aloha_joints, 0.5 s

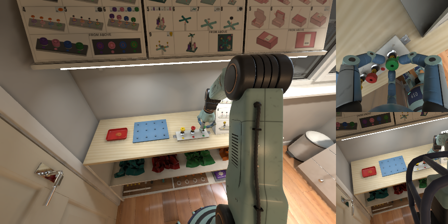R joints 31 28 102 6 43 144, 417 -255 64, 0 0 -100, -100 -3 0, 32, tips 0 -25 132, 21 12 132, -21 12 133. Torso joints 288. Base. Head -25 42. Camera 48 175 666, 67 -31 -67, -42 -91 0
[0.540, 0.495, 1.785, 0.097, 0.758, 2.506, 0.23, 0.000, -0.025, 0.132, 0.021, 0.012, 0.132, -0.021, 0.012, 0.133, 0.288, 0.000, 0.000, 0.000, -0.435, 0.732]

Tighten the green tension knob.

[0.538, 0.493, 1.783, 0.090, 0.764, 1.408, 0.23, 0.000, -0.025, 0.132, 0.020, 0.012, 0.132, -0.021, 0.012, 0.132, 0.288, 0.000, 0.000, 0.000, -0.435, 0.732]
